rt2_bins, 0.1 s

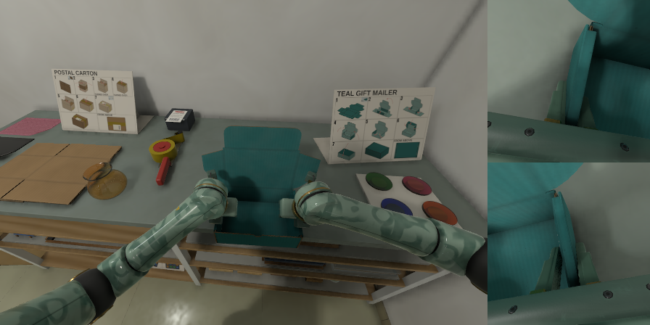R 467 -117 876, 43 4 -90, 3 -100 -3, 21. L 463 107 860, 41 1 -91, 2 -100 0, 9. Base. Head 5 43. Camera 143 8 1391, 72 6 -69, 9 -100 0

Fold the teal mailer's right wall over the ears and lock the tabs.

0 129 128 128 128 128 128 230 128 128 128 128 128 128 255 128 128 128 128 128
